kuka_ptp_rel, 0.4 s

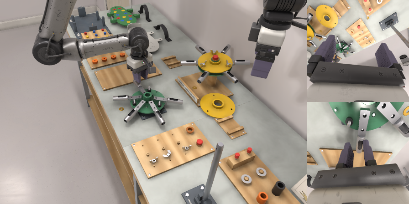R joints -24 25 -47 130 -3 -96 58, 124 -117 86, 2 -1 -100, -12 -99 0, 25. L joints 73 -10 -65 57 60 -103 80, 579 -120 375, 0 0 -100, 36 -93 0, 94. Torso joints 505. Base. Camera 755 -727 756, -49 54 -68, 74 68 0

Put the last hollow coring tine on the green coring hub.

R: PTP_REL {A1 3.88, A2 0.74, A3 -16.07, A4 -0.38, A5 -4.87, A6 -2.28, A7 -15.12}
R: GRIP(25.8)
L: PTP_REL {A1 0.01, A2 -0.03, A3 0.00, A4 -0.05, A5 0.00, A6 0.02, A7 -0.01}
